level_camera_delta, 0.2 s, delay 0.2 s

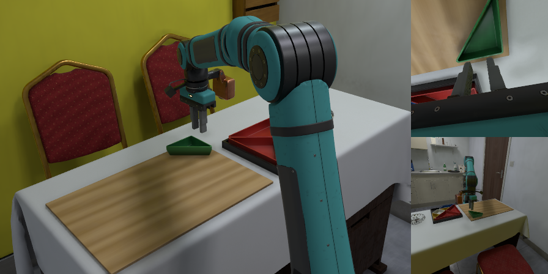R -44 582 1195, 1 100 0, -65 0 76, 26. Camera 672, -2 46 89, 100 4 0

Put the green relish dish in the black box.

R447508516500500501500
